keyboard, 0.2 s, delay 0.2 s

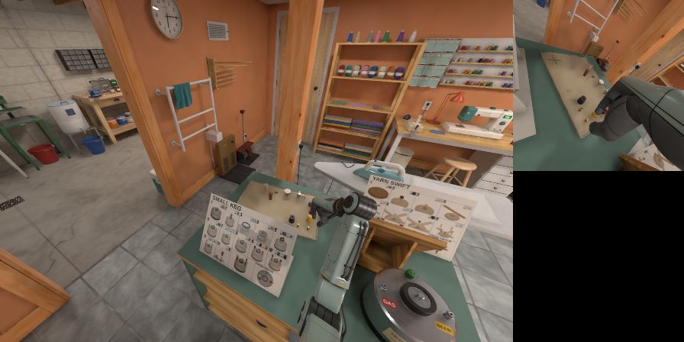R 264 622 496, -1 100 5, -22 -5 97, 8, tips 19 37 149, 21 76 150, 8 52 90, -13 49 80. Base. Head 57 36. Camera 830, 0 59 81, 100 0 0

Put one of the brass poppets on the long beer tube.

> d6 f33 w28 e3
